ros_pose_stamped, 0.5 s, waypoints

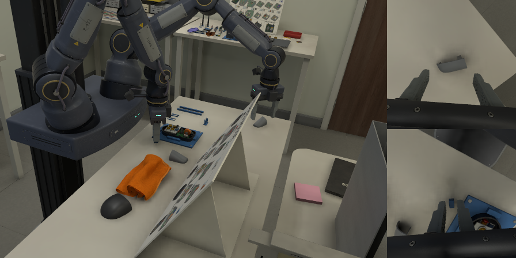R 301 -31 827, -1 0 -100, -52 86 0, 18. L 603 262 847, 1 0 -100, 77 63 0, 73. Base. Camera 725 -910 1413, -28 83 -49, 93 36 7
right_pose: {position: {x: 0.3005, y: -0.0308, z: 0.8266}, orientation: {x: 0.269, y: -0.963, z: 0.001, w: 0.003}}
right_gripper: {position: 0.0178}
left_pose: {position: {x: 0.6029, y: 0.2622, z: 0.8473}, orientation: {x: 0.428, y: 0.904, z: 0.001, w: 0.003}}
left_gripper: {position: 0.0727}
base: {forward: 0.0000, left: 0.0000, turn_left: 0.000}

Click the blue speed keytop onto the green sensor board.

right_pose: {position: {x: 0.3004, y: -0.0309, z: 0.8191}, orientation: {x: 0.269, y: -0.963, z: -0.003, w: 0.002}}
right_gripper: {position: 0.0000}
left_pose: {position: {x: 0.6028, y: 0.2622, z: 0.8475}, orientation: {x: 0.428, y: 0.904, z: 0.001, w: 0.003}}
